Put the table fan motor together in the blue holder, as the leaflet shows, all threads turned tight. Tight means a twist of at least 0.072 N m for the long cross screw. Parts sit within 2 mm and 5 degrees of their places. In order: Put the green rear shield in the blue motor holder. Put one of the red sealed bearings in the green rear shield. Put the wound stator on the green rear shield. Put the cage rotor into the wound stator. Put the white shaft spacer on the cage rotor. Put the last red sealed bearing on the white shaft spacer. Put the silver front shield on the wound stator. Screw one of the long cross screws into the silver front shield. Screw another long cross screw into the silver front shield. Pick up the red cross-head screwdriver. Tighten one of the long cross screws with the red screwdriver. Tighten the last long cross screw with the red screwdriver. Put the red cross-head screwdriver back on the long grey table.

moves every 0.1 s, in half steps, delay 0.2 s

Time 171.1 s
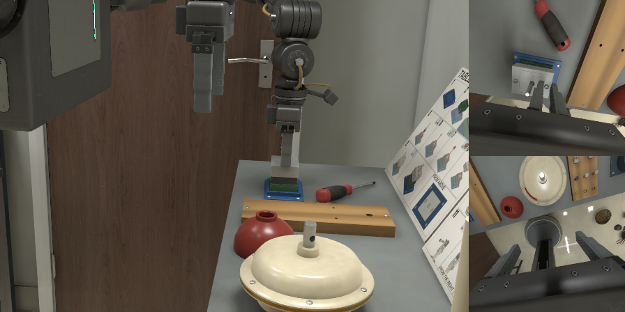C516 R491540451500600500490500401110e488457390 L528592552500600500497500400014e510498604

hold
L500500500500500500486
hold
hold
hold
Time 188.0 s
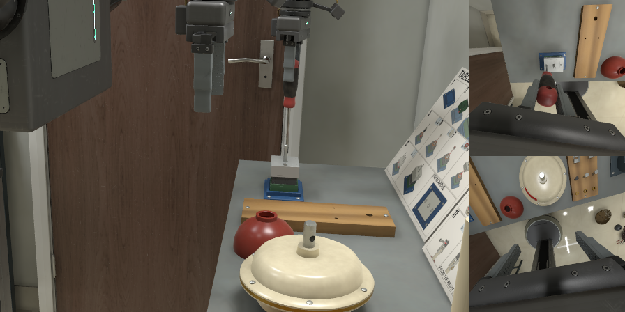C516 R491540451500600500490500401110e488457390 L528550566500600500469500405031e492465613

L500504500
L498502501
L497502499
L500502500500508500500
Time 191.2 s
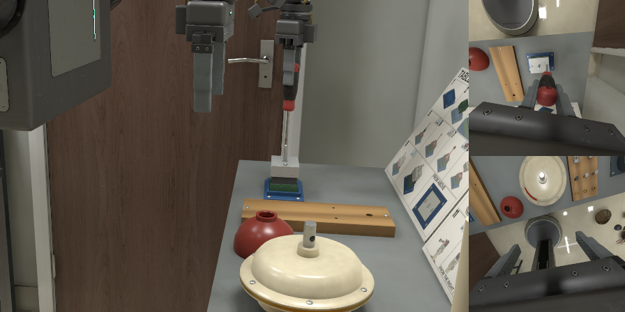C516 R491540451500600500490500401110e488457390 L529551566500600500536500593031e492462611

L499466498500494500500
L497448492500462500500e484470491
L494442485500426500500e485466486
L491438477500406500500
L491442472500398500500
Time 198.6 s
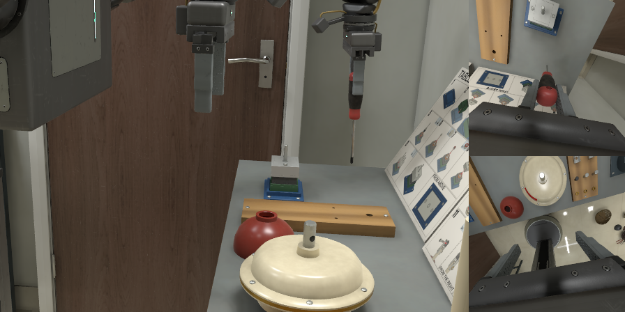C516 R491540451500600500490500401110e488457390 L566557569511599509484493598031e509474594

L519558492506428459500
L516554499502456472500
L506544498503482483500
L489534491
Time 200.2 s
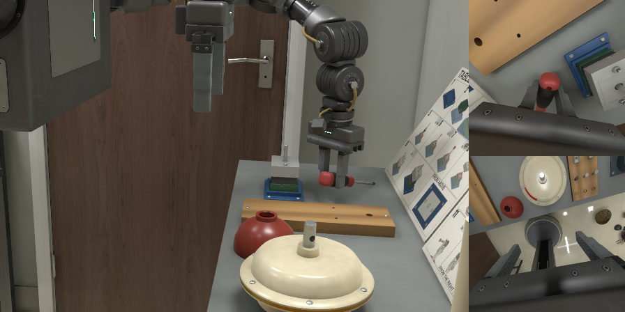C516 R491540450500600500490500401110e488457390 L551605549500600501431500572032e517505589

L497508499
hold
hold
L500500500498500501500
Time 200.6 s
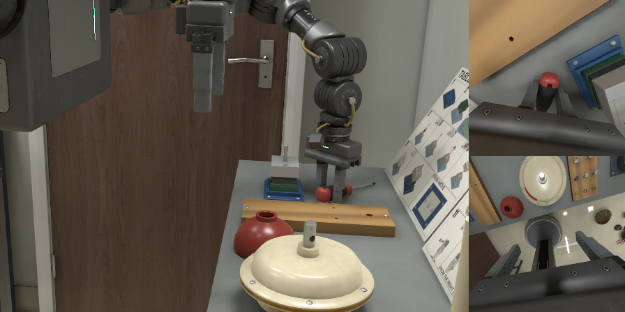C516 R491540450500600500490500401110e488457390 L551609549500600501431500572032e518507588

L500500500498500501515
hold
hold
hold
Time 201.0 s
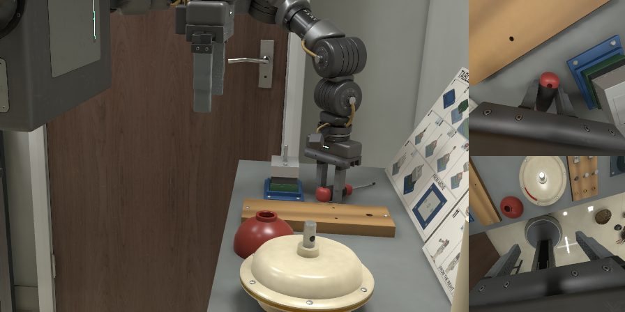C516 R491540450500600500490500401110e488457390 L551609549500600500431500572044e518507588

L500490500
L498474501
L500446500
L500418500
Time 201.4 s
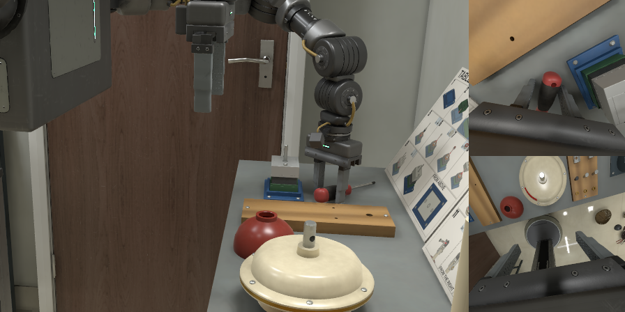C516 R491540450500600500490500401110e488457390 L551607549500600500431500572046e517506589

L500402500
L500402500e490434510
L500422500e492448503
L500446500e494464502
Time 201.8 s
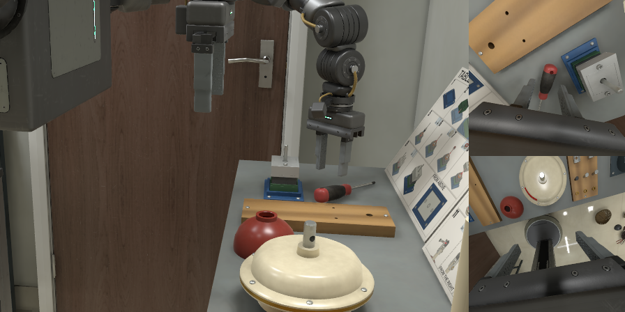C516 R491540450500600500490500401110e488457390 L551589549500600500431500572046e516495592

L498472501e497482499
L500488500
hold
hold
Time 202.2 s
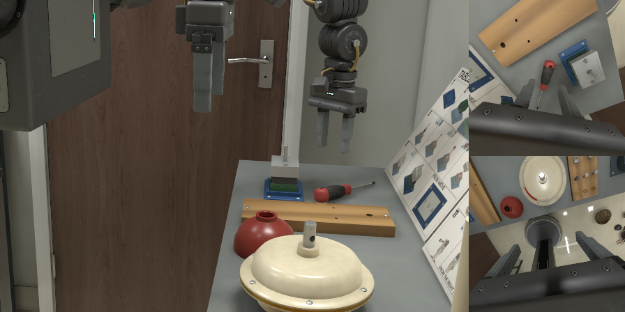C516 R491540450500600500490500401110e488457390 L551581549500600500431500572046e515490592

hold
hold
hold
hold
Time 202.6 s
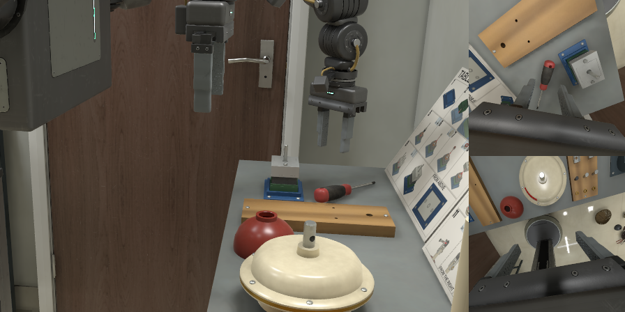C516 R491540450500600500490500401110e488457390 L551581549500600500431500572046e515490592

hold
hold
hold
hold
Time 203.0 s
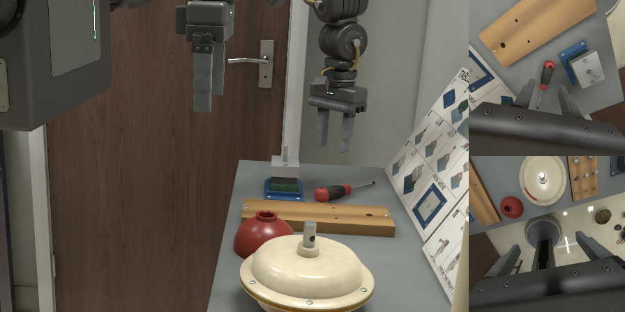C516 R491540451500600500490500401110e488457390 L551581549500600500431500572046e515490592

done
